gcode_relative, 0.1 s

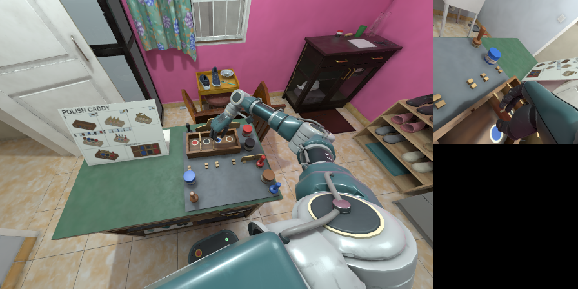R 544 -217 103, 2 4 -100, -12 99 3, 20, tips 15 29 125, 24 63 126, 6 64 125, -10 41 65, -22 39 58. Base. Head -22 55. Camera 121 -32 701, 53 -21 -82, -38 -93 0

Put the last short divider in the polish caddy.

G91 G1 X-7.8 Y-7.0 Z0.3 A0.0 B0.2 C3.9 S19.5
